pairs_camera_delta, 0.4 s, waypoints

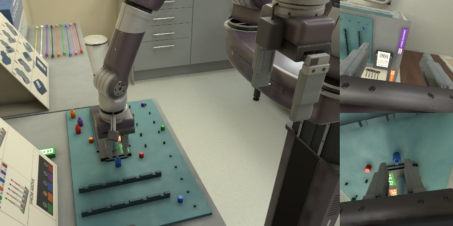R -145 103 910, -3 79 62, -95 16 -25, 31. L 163 -28 491, -1 85 53, 30 51 -81, 94. Base. Camera 644, 1 -84 -54

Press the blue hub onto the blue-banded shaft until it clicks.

R: position x=-1 y=+33 z=+20 rotation rx=+0.0 ry=-0.2 rz=+0.2 | L: position x=+0 y=+0 z=+0 | base forward=+0 left=+0 turn_left=+0.0
